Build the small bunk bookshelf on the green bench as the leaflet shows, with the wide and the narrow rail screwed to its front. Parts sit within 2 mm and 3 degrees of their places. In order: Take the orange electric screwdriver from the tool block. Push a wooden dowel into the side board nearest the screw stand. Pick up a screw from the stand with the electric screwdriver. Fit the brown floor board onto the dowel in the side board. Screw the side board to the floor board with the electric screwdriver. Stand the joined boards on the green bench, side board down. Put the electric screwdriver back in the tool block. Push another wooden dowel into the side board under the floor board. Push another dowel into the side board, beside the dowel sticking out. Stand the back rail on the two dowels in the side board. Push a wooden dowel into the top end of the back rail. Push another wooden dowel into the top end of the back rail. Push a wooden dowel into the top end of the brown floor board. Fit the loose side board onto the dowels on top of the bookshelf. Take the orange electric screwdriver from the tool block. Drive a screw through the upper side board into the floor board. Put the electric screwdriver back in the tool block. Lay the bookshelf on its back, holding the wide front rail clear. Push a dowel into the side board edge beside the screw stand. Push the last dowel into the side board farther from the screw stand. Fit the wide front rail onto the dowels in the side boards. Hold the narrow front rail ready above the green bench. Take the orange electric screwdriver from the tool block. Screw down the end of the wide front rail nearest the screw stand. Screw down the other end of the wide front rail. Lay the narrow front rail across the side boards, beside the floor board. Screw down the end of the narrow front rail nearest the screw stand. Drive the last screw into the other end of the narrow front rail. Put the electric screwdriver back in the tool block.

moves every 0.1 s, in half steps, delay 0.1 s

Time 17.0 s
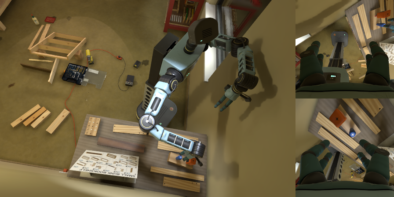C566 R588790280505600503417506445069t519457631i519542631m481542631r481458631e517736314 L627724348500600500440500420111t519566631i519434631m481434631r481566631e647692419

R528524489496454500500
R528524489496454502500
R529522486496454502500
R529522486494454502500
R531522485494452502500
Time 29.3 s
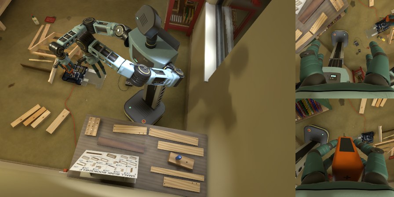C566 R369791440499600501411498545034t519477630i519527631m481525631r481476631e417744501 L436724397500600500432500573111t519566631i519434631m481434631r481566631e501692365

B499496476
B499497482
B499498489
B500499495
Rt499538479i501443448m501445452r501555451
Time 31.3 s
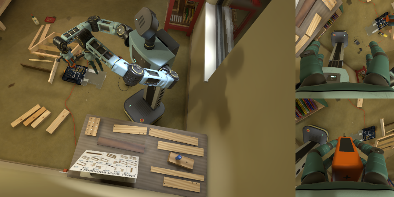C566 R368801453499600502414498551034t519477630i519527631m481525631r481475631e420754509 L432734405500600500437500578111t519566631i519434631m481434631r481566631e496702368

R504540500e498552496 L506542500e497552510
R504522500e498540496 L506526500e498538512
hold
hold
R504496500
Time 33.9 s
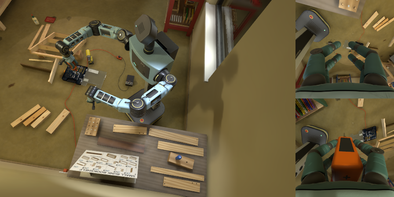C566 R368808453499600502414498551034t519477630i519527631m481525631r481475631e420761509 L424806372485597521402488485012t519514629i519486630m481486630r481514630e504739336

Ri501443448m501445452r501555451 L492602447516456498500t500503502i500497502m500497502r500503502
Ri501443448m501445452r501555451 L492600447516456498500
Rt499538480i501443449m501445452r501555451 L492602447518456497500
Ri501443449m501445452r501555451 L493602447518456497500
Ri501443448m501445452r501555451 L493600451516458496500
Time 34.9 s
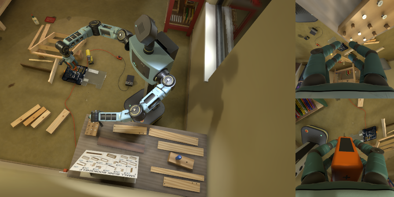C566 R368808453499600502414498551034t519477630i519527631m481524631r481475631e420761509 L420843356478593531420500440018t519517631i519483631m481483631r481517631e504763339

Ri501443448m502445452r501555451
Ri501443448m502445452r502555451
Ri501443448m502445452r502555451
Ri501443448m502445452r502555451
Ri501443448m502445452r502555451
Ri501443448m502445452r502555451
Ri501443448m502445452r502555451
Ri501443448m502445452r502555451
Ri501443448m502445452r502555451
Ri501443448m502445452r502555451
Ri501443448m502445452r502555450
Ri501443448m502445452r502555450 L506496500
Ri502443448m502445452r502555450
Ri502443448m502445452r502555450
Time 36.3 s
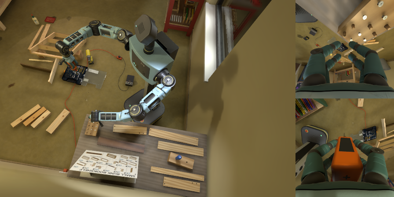C566 R368808453499600502414498551034t519477630i519527631m481525631r481475631e420761509 L420843356478593530420500440018t519517631i519483631m481483631r481517631e504762338

Ri502443448m502445452r502555450
Ri502443448m502445452r502555450
Ri502443448m502445452r502555450
Ri502443448m502445452r502555450
Ri502443448m502445452r502555450 L504512500501500502500
Ri502443448m502445452r502555450 L504530500
Ri502443448m502445452r502555450 L504544500
Ri502443448m502445452r502555450 L504548498499500503500
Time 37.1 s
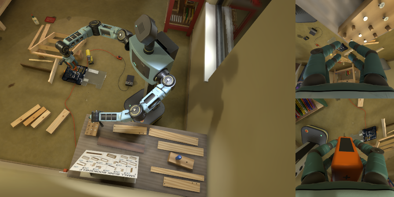C566 R368808453499600502414498551034t519477630i519527631m481525631r481475631e420761509 L420846356477593530420500440018t519517631i519483631m481483631r481517631e504765340

Ri502443448m502445452r502555450 L504536498
Ri502443448m502445452r502555450 L504520500
Ri502443448m502445452r502555450
Ri502443448m502445452r502555450
Ri502443448m502445452r502555450
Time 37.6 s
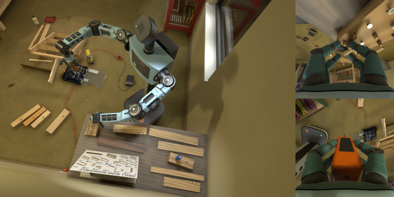C566 R368808453499600502414498551034t519477630i519527631m481525631r481475631e420761509 L420852356477593530420499440017t519517631i519483631m481483631r481517631e503768342

Ri502443448m502445452r502555450
Ri502443448m502445452r502555450
Ri502443448m502445452r502555450 Lt500495500i500505500m500506500r500494500
Ri502443448m502445452r502555450
Ri502443448m502445452r502555450 Lt500494500m500506500r500494500
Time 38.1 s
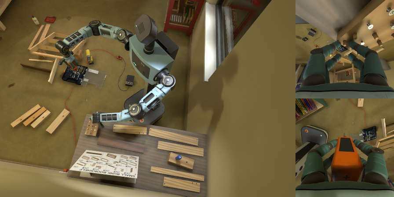C566 R368808453499600502414498551034t519477630i519527631m481525631r481475631e420761509 L420852356477593530420499440014t519515631i519484631m481485631r481515631e503768342

Ri502443448m502445452r502555450 Lt500494500i500505500m500506500r500494500
Ri502443448m502445452r502555450 Lt500494500i500505500m500506500r500494500
Ri502443448m502445452r502555450 Lt500494500i500505500m500506500r500494500
Ri502443448m502445452r502555450 Lt500498499i500504499m500503499r500497499
Ri502443448m502445452r502555450 Lt500495497i500509496m500507496r500494496
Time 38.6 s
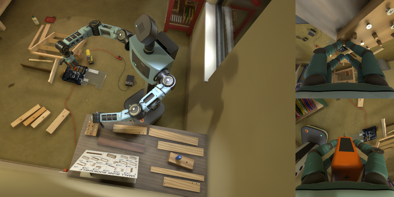C566 R368808453499600502414498551034t519477630i519527631m481525631r481475631e420761509 L420851356477593530420499440004t518509632i519488632m481493632r481507632e503768342

Ri502443448m502445452r502555450 Lr500493496
Ri502443448m502445452r502555450 Lt500493497i500511496m500508496r500492496
Ri502444448m502445452r502555450
Ri502444448m502445452r502555450 L504500498501500502500
Ri502444448m502445452r502555450
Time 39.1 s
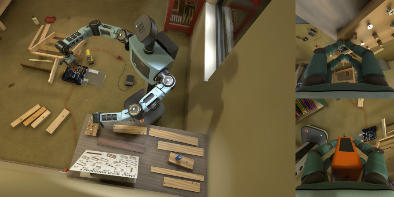C566 R368808453499600502414498551034t519477630i519527631m481524631r481475631e420761509 L420852356477593530420499440003t518508631i519489631m481494630r481506630e503768342

Ri502444448m502445452r502555450
Ri502444449m502445452r502555450
Ri502444448m502445452r502555450
Ri502444448m502445452r502555450
Ri502444448m502445452r502555450
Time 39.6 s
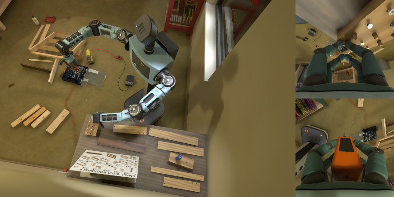C566 R368808453499600502414498551034t519477630i519527631m481524631r481475631e420761509 L420851356476592530420499440003t518508631i519489631m481494630r481506630e503768342

Ri502444448m502445452r502555450 L504492500
Ri502444448m502445452r502555450 L504468500
Ri502444448m502445452r502555450 L510444498t500495498i500509496m500506497r500493497e512460471
Ri502444448m502445452r502555450 L529430491t500496499i500507498m500504499r500495499e526446453
Ri502444448m502445452r502555450 L553436483
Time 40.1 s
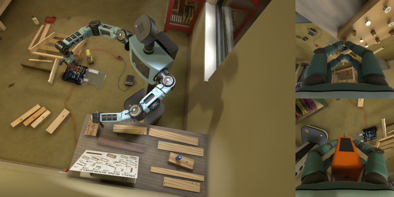C566 R368808453499600502414498551034t519477630i519527631m481524631r481475631e420761509 L421846355476592530420499440003t518508631i519489631m481494630r481506630e506762337

Ri502444448m502445452r502555450 L582458473i500507497
Ri502444448m502445452r502555450 L601482468t500495498i500508496m500506497r500495497
Ri502444448m502445452r502555450 L613502465501502497500t500494498i500509496m500507497r500494497
Ri502444448m502445452r502555450 L617510463i500510496r500493496
Ri502444448m502445452r502555450 L615514464t500493497m500508496
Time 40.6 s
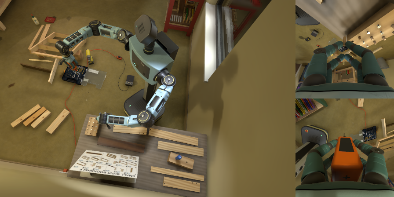C566 R368808453499600502414498551034t519477630i519527631m481524631r481475631e420762509 L439840349476592530420498440003t518508632i519489631m481494631r481506631e523755323

Ri502444448m502445452r502555450 L601522468r500492497
Ri502444448m502445452r502555450 L573538477
Ri502444448m502445452r502555450 L542546487t500495498i500509497m500506498r500494498
Ri502444448m502445452r502555450 L519534494t500496498i500507497m500504498r500496498
Ri502444448m502445452r502555450 L508516499501500497500
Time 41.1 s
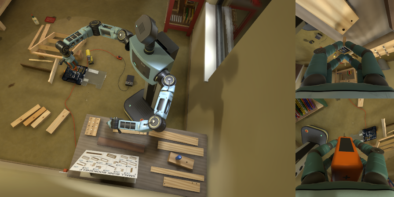C566 R368808453499600502414498552034t519477630i519527631m481524631r481475631e420762509 L455847344477592530420499441003t518508631i519488632m481494631r481506631e533757319

Ri502444448m502445452r502555450 L504504500i500508497
Ri502444448m502445452r502555450
Ri502444448m502445452r502555450
Ri502444448m502445452r502555450
Ri502444448m502445452r502555450 L501506497502500495500
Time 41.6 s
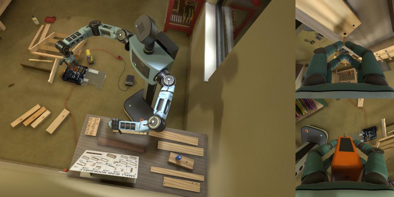C566 R368808453499600502414498551034t519477630i519527631m481524631r481475631e420762509 L455848344478593530420500441003t518508631i519489631m481494631r481506631e533757320

Ri502444448m502445452r502555450 L498514494506500489500
Ri502444448m502445452r502555450 L498514494506500489500
Ri502444448m502445452r502555450
Ri502444448m502445452r502555450
Ri502444448m502445452r502555450
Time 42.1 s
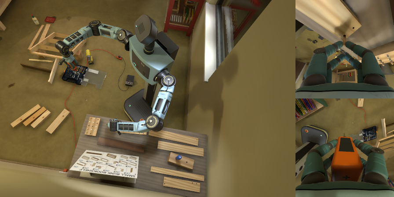C566 R368808453499600502414498551034t519477630i519527631m481524631r481475631e420762509 L455850343483593533420507441003t518508631i519489631m481494631r481506631e530759321

Ri502444448m502445452r502555450
Ri502444448m502446452r502555450
Ri502444448m502446452r502555450
Ri502444448m502446452r502555450 L504502500
Ri502444448m502446452r502555450 L504504500
Ri502444448m502446452r502555450 L504510500
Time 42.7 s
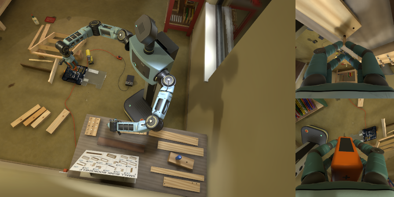C566 R368808453499600502414498551034t519477630i519527631m481524631r481475631e420762509 L455850343483593533420507441003t518508631i519489631m481494631r481506631e530760321

Ri502444448m502446452r502555450 L504510500
Ri502444448m502446452r502555450
Ri502444448m502446452r502555450
Ri502444448m502446452r502555449
Ri502444448m502446452r502555449
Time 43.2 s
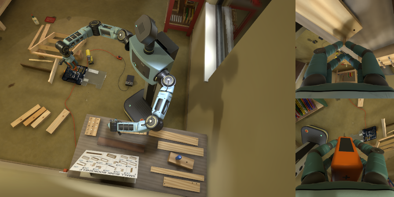C566 R368808453499600502414498551034t519477630i519527631m481524631r481475631e420762509 L455852343483593533420507441003t518508631i519489631m481494631r481506631e530760321

Ri502444448m502446452r502555449
Ri502444448m502446452r502555449 Lt500497499i500507498m500504499
Ri502444448m502446452r502555449 Lt500499499i500503499m500502499r500498499
Ri502444448m502446452r502555449 L503500501t500501500i500499500m500499500r500501500
Ri502444448m502446452r502555449 Lt500503500i500497500m500497500r500503500
Ri502444448m502446452r502555449 Lt500504500i500495500m500495500r500505500
Ri502444448m502446452r502555449 Lt500509500i500491500m500490500r500510500
Ri502444448m502446452r502555449 Lt500507500i500496500
Ri502444448m502446452r502555449
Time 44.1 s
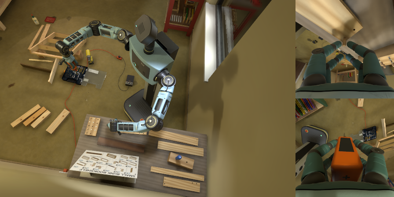C566 R368808453499600502414498551034t519477630i519527631m481524631r481475631e420762509 L455852343483593533420507441018t518516631i519482632m481486631r481514631e530760321

Ri502444448m502446452r502555449
Ri502444448m502446452r502555449 Li500501499
Ri502444448m502446452r502555449
Ri502444448m502446452r502555449
Ri502444448m502446452r502555449 L504498498
Ri502444448m502446452r502555449 L504490498
Ri502444448m502446452r502555449 L504480498
Ri502444448m502446452r502555449 L508474503
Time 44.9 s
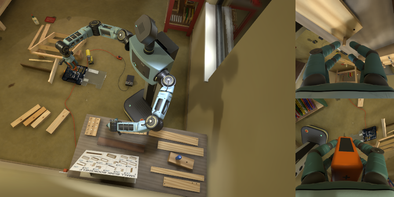C566 R368808453499600502414498551034t519477630i519527631m481524631r481475631e420762509 L455851343483593533420507441020t518519631i519482631m481482631r481518631e530760321

Ri502444448m502446452r502555449 L512474508
Ri502444448m502446452r502555449 L520482513
Ri502444448m502446452r502555449 L525490518
Ri502444448m502446452r502555449 L521496515
Ri502444448m502446452r502555449 L515498509
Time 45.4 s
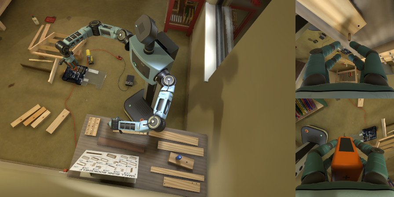C566 R368808453499600502414498551034t519477630i519527631m481524631r481475631e420762509 L458847346483593533420506441020t518519631i519482631m481482631r481518631e533757319

Ri502444448m502446452r502555449
Ri502444448m502446452r502555449
Ri502444448m502446452r502555449
Ri502444448m502446452r502555449
Ri502444448m502446452r502555449
Ri502444448m502446452r502555449 L504500500
Ri502444448m502446452r502555449 L504504498
Ri502444448m502446452r502555449 L504512498
Ri502444448m502446452r502555449 L504518500
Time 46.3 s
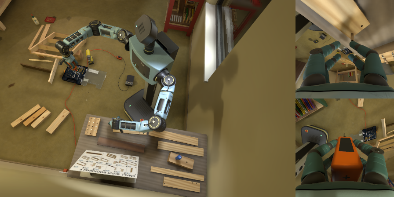C566 R368808453499600502414498551034t519477630i519527631m481524631r481475631e420762509 L459848346483593533420507441020t518518631i519482631m481482631r481518631e534757319

Ri502444448m502446452r502555449 L503522501
Rt499538479i502444448m502446452r502555449 L503526503
Ri502444448m502446452r502555449 L503530503
Ri502444448m502446452r502555449 L505530502
Ri502444447m502446452r502555449 L506528504
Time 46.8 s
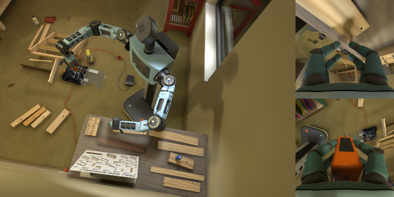C566 R369808453499600501414498551034t519477630i519527631m481524631r481475631e420762509 L458851346482593532420505441017t518516630i519482631m481482631r481518631e533759320

Ri502444447m502446452r502555449 Lt501503502
Ri502444448m502446452r502555449 Lt501504503
Ri502444448m503446452r502555449 Lt502505503
Ri502444448m503446452r502555449 Lt502506504
R503496497i502444448m503446452r502555449 L509518505t502507504
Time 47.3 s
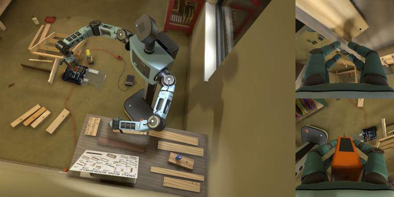C566 R369808453499600501414498552034t519477630i519527631m481524631r481475631e420762509 L458851345482593531420504440016t518514629i519482631m481482631r481518631e532759320

R513494478500494500500i502444448m503446452r502555449 L510500504t501508504
R524494452500484500500i502444448m503446452r502555449 L510476503t501509504
R538494422500474500500i502444448m503446452r502555449 L509452501e514472492
R549492402500466500500i502444448m503446452r502555449 L504432498t501503501e513460490
R558492392500462500500i502444448m503446452r502555449 L506442500t499497498e514466492
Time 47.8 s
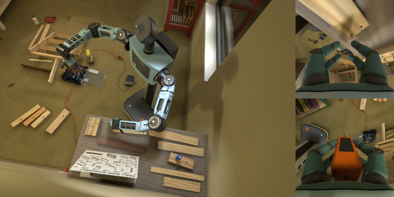C566 R374808439499600502407498537034t519477630i519527631m481524631r481475631e418764503 L459843345483593533420506440024t520523633i519482631m481482631r481518631e534755319

R561490389499462498500i502444448m503446452r502555449 L505466502t499495498
R559492385499462498500i502444448m503446452r502555449
R558492383499460498500i502444448m503446452r502555449
R558494383500460500500i502444448m503446452r502555449e485500411
R559492385498460501500i502444448m503446452r502555449e489494409
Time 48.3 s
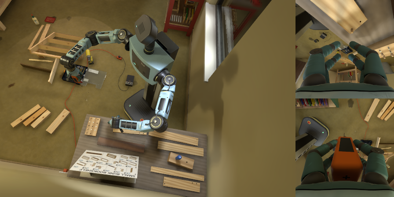C566 R385807417499600502401499512034t519477630i519527631m481524631r481475631e414768486 L459841346483593533420506441019t519518631i519482631m481482631r481518631e535753318

R560492387497462499500i502444448m503446452r502555449e493490408
R560492387497460499500i502444448m503446452r502555449e496482405
R560494387499460498500i502444448m503446452r502555449e502482400
R557492386498460501500i502444448m503446452r502555449
R557492386498462501500i502444448m503446452r502555449
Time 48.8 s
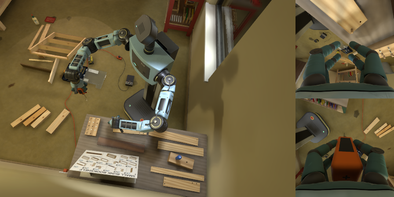C566 R398806389500600501402500479034t519477630i519527631m481524631r481475631e413765465 L459841346483593533420507441019t519518631i519482631m481482631r481518631e535753318

R557492386498462501500i502444448m503446452r502555449
R557492386497462499500i502444448m503446453r502555449
R558494388497460499500i502444448m503446453r502555449
R558494388497460499500i502444448m503446453r502555449
R557496391498462501500i502444448m503446453r502555449
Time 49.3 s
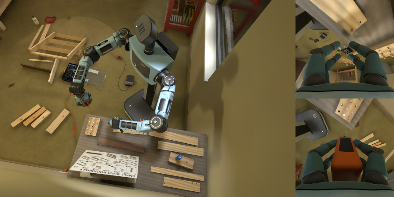C566 R409805367500600501411501454034t519477630i519527631m481524631r481475631e421761442 L459841346483593533420507441019t519518631i519482631m481482631r481518631e535753318

R546510410498468501500i502444448m503446453r502555449
R534528439498478501500i502444448m503446453r502555449
R518528469498488501500i502444448m503446453r502555449
Ri502444448m503446453r502555449
Ri502444448m503446453r502555449
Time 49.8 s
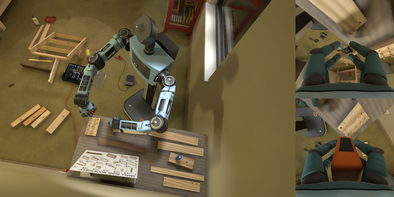C566 R416809353500600501419500441034t519477630i519527631m481524631r481475631e431758429 L459841345483593533420507441019t519518631i519482631m481482631r481518631e535753318

R500500504i502444448m503446453r502555449
Ri502444448m503446453r502555449
Ri502444448m503446453r502555449
Ri502444448m503446453r502555449
Ri502444448m503446453r502555449
R499498507i502444448m503446453r502555449 L500498504
R497498508i502444448m503446453r502555449 L498498505
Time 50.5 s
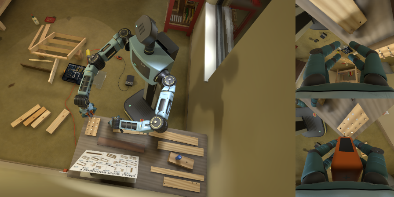C566 R415810353500600500419500441034t519477630i519527631m481524631r481475631e431758429 L459841345483593533420507441019t519518631i519482631m481482631r481518631e535753318

Ri502444448m503446453r502555449
R500496506i502444448m503446453r502555449
Ri502444448m503446453r502555449
Ri502444448m503446453r502555449
Ri502444448m503446453r502555449
R502500504i502444448m503446453r502555449
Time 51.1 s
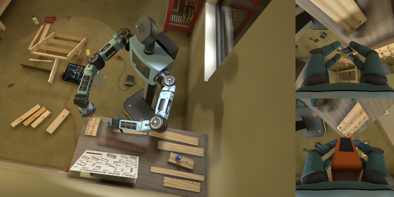C566 R415810354500600500419500441034t519477630i519527631m481524631r481475631e430758429 L459841346483593533420507441019t519518631i519482631m481482631r481518631e535753318

R505512507499500503500i502444448m503446453r502555449
R506522509i502444448m503446453r502555449
R506518509499500503500i502444448m503446453r502555449
R502508506i502444448m503446453r502555449
Ri502444448m503446453r502555449
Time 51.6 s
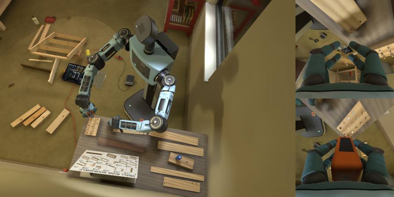C566 R415813354498600500419499441034t519477630i519527631m481524631r481475631e430760430 L459841346483593533420507441019t519518631i519482631m481482631r481518631e535753318

Ri502444448m503446453r502555449
Ri502444448m503446453r502555449
Ri502444448m503446453r502555449
R502502504i502444448m503446453r502555449
R500510504i502444448m503446453r502555449
R500518504i502444448m503446453r502555449
R500520504i502444447m503446452r502555448
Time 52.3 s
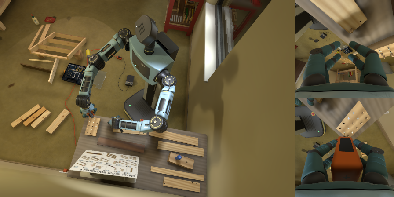C566 R415815354498600500419499441034t519477630i519527631m481524631r481475631e430761430 L459841346483593533420507441019t519518631i519482631m481482631r481518631e535753318

R502516504i502444447m503446452r502555448
Ri502444448m503446453r502555449
Ri502444448m503446453r502555449
Ri502444448m503446453r502555449
Ri502444448m503446453r502555449 L499500503
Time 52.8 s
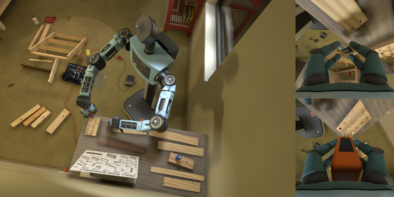C566 R415817354498600500419498441034t519477630i519527631m481524631r481475631e430761430 L459841346483593533420506441019t519518631i519482631m481482631r481518631e535753318

Ri502444448m503446453r502555449
Ri502444448m503446453r502555449
Ri502444448m503446453r502555449
R500498504i502444448m503446453r502555449
R500490504i502444448m503446453r502555449
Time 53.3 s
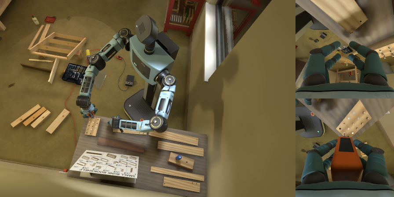C566 R415817354498600500419498441034t519477630i519527631m481524631r481475631e430761430 L459841346483593533420506441019t519518631i519482631m481482631r481518631e535753318

R500478504i502444448m503446453r502555449
R502462504i502444448m503446453r502555449
R502446504i502444448m503446453r502555449
R504434505i502444448m503446453r502555449
R502422504i502444448m503446453r502555449
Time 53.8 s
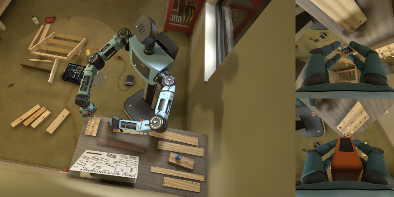C566 R415807354498600500419498441034t519477630i519527631m481524631r481475631e429758430 L459841346483593533420506441019t519518631i519482631m481482631r481518631e535753318

R502414504i502444448m503446453r502555449
R502428504i502444448m503446453r502555448
Ri502444448m503446453r502555448e506488493
R502482506i502444448m503446453r503555449
Ri502444448m503446453r503555449
